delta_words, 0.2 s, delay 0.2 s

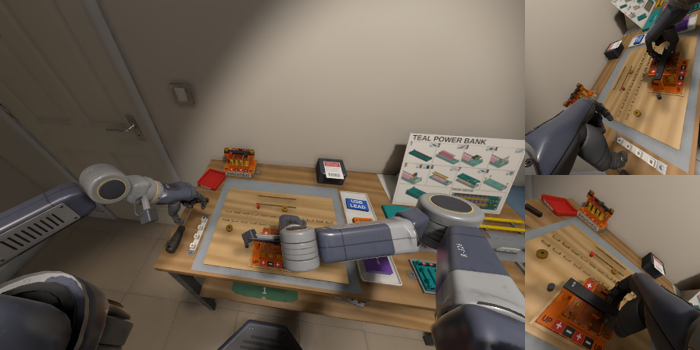R 67 528 257, 0 100 1, 13 0 99, 18, tips 15 29 125, 24 62 126, 6 62 126, -10 42 56, -22 42 51. L -217 458 308, 0 100 0, -71 0 -71, 40, tips 15 -9 124, 15 -85 125, 6 -44 74, -10 -40 66, -21 -39 59. Base. Camera 1463, 0 69 72, 100 0 0

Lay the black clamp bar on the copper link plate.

R up 10 open 15t500494500i500511500m500508500r500499506l500499503 L right 0 close 1t500500500i500500500m500500500r500500500l500500499 B500500500
